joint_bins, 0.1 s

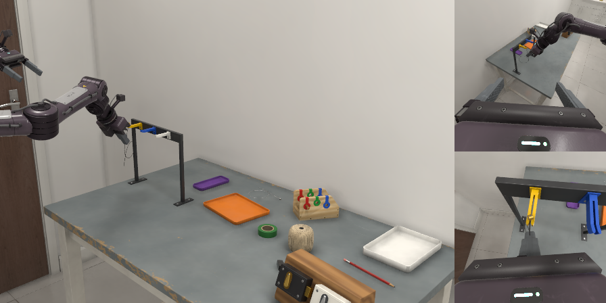R joints 86 17 -76 58 -62 -21 -79, 741 -54 205, 56 19 -81, 33 -94 0, 0. L joints 98 81 -62 112 -64 29 -93, 507 233 436, 50 -67 -55, -81 -59 -2, 110. Torso joints 734. Base. Camera -76 -1718 777, 58 75 -32, 79 -62 0

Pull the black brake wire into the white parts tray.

127 132 129 137 126 126 132 0 128 128 128 128 128 128 128 255 128 128 128 128
